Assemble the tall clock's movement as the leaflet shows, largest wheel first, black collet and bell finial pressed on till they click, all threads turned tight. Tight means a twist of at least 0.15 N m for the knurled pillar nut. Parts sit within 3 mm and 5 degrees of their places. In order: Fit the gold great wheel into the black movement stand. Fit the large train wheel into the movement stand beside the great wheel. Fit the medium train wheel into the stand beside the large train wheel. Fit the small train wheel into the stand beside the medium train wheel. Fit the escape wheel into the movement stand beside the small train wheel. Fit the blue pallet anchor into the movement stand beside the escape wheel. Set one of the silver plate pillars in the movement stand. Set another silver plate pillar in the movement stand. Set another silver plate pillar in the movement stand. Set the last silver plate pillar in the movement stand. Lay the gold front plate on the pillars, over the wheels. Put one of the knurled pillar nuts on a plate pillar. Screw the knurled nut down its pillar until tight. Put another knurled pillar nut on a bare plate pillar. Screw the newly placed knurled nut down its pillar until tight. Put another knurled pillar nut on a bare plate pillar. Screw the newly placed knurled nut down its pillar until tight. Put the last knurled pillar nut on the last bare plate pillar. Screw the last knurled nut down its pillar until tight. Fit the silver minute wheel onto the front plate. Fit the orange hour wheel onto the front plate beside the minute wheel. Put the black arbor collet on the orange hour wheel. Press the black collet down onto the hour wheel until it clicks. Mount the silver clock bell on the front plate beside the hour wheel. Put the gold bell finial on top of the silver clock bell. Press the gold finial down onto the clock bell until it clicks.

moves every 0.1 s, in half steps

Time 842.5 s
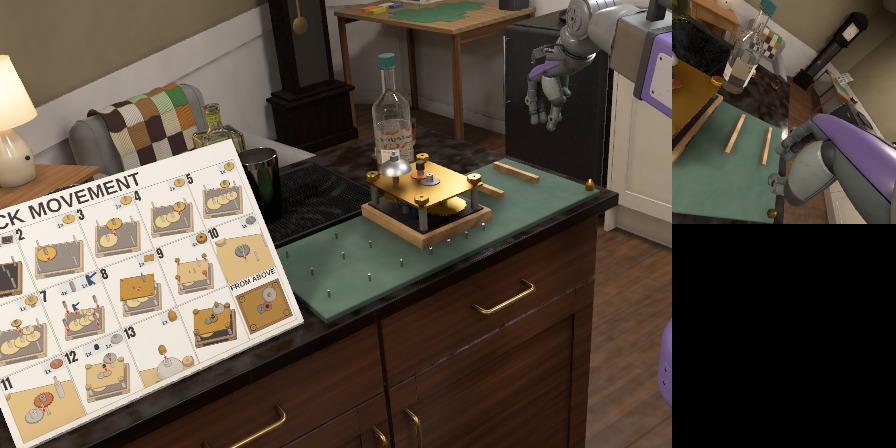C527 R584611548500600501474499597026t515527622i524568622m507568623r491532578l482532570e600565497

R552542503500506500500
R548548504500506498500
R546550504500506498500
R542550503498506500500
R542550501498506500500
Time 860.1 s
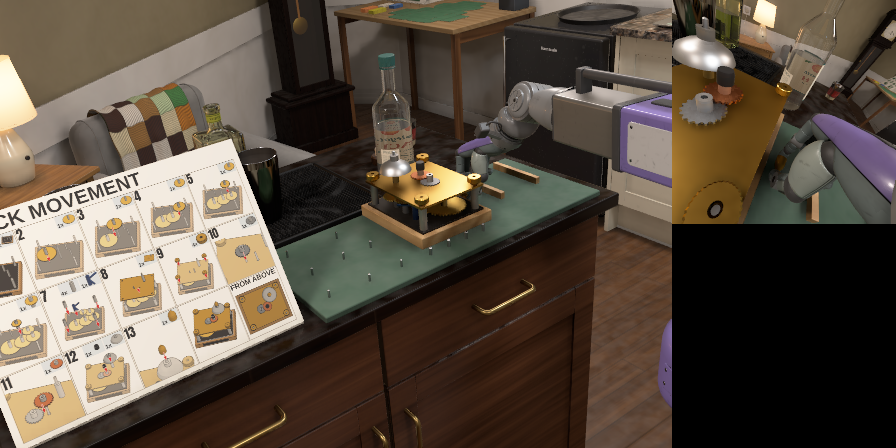C527 R546645552476596488455500589003t516531622i516565623m506534582r492530574l482531566e583596512

Rr500500497
hold
Rm500500499
R502502500
hold
hold
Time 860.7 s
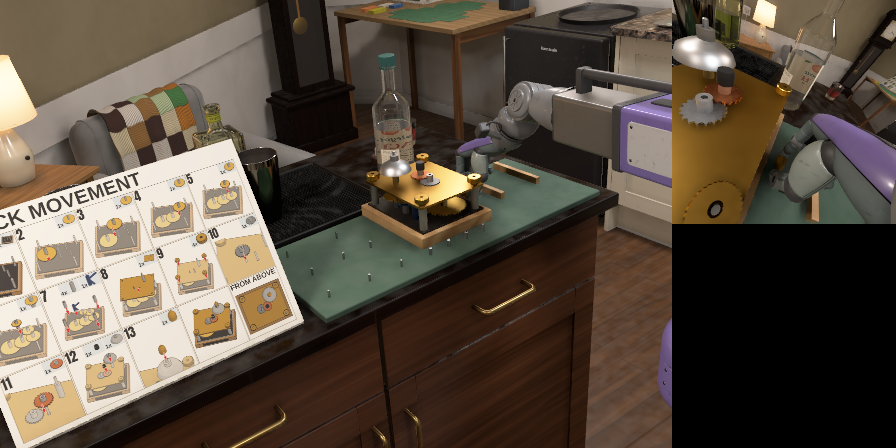C527 R546645552476596488455500589003t516531622i516564623m506534580r492530572l482531565e583596512

R506498499
R513496496
R522496491
R529496486
R531496483t501505499i500496499l501501500
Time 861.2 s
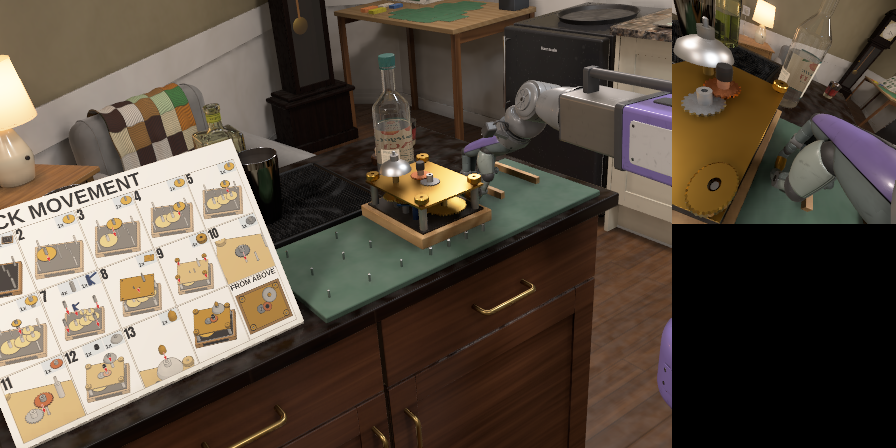C527 R549644551476596488455500589001t515533622i516564622m506534580r492530572l482531565e586595510

R531498483t501503499i500497499
R532500481t501502500i500498500
R532500481t500502500i500497500
R532498479
R530500477
